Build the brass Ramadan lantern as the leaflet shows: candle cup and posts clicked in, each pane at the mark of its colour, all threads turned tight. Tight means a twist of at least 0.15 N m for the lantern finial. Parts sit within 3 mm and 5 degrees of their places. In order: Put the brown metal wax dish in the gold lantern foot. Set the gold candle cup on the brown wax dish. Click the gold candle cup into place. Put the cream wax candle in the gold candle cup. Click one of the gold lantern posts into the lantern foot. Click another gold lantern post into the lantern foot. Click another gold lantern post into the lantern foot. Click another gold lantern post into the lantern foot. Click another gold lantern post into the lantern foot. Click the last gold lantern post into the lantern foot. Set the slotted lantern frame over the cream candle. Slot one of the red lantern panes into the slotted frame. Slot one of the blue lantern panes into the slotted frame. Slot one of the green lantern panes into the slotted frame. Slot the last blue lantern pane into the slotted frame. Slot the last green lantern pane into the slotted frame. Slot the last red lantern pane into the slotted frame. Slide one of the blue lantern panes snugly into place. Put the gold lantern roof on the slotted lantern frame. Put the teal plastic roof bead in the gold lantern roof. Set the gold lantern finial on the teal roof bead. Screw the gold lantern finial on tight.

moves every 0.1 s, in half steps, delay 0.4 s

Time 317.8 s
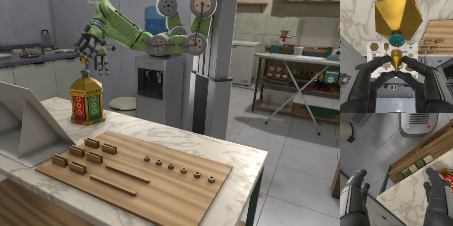C521 R405581626500600500542500409126t518426647i518574647m482574647r482426647e476545641 L405551546467579447585500447023t519519646i518480646m482493642r482506642e493536565

hold
L503498499
hold
L503498497
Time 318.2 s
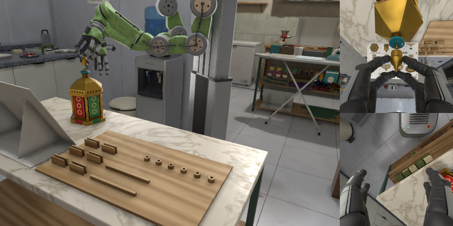C521 R405581626500600500542500409126t518426647i518574647m482574647r482426647e476545641 L405551546467579448585500447023t519519646i518480646m482493642r482506642e494537565

hold
L503498497
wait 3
L503508497498500499500
L503516497
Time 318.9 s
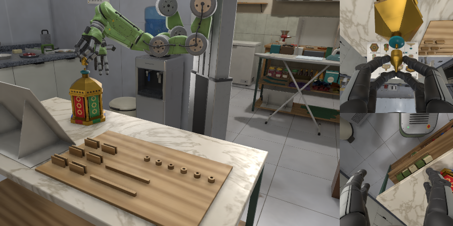C521 R405581626500600500542500409126t518426647i518574647m482574647r482426647e476545641 L405551545467579448585500447023t519519646i518480646m482493642r482506642e494537565

L503522499
L503522499
L503516499
hold
hold
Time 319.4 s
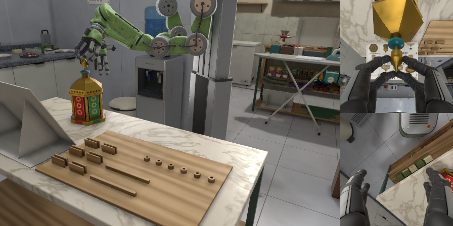C521 R405581626500600500542500409126t518426647i518574647m482574647r482426647e476545641 L405554545468578447585500447023t519519646i518480646m482493642r482506642e494538565

hold
L504500500t500480492i500530486m500513494r500488494
L504504500t500483494i500525489m500512494r500489494
Lt500495498i500509497m500503498r500496498
Lt500501500i500499500m500498500r500501500
L503502499t500502500i500499500m500498500r500502500
